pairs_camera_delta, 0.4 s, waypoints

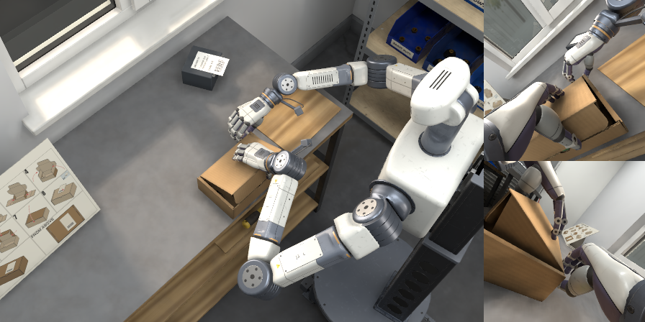R -2 -76 1975, -42 71 56, -64 21 -74, 16, tips 15 31 124, 21 62 125, 4 62 125, -13 62 122, -27 65 109. L 43 8 1882, -13 38 91, 71 68 -18, 96, tips 15 10 124, 21 -103 125, 4 -104 125, -13 -101 122, -28 -100 104. Base. Camera 2538, 1 -49 -87

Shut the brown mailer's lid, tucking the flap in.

R: position x=-1 y=+0 z=+1 rotation rx=+0.0 ry=+0.1 rz=+0.0 grip=+1 thumb thumb_x=+0 thumb_y=+0 thumb_z=-1 index index_x=+0 index_y=+0 index_z=+0 middle middle_x=+0 middle_y=+0 middle_z=+0 ring ring_x=+0 ring_y=+0 ring_z=+0 little little_x=+0 little_y=+0 little_z=+0 | L: position x=+9 y=+13 z=+4 rotation rx=-7.9 ry=+7.1 rz=-4.1 thumb thumb_x=+0 thumb_y=+5 thumb_z=-3 index index_x=+0 index_y=-11 index_z=-4 middle middle_x=+0 middle_y=-11 middle_z=-2 ring ring_x=+0 ring_y=-11 ring_z=-2 little little_x=+0 little_y=-7 little_z=-4
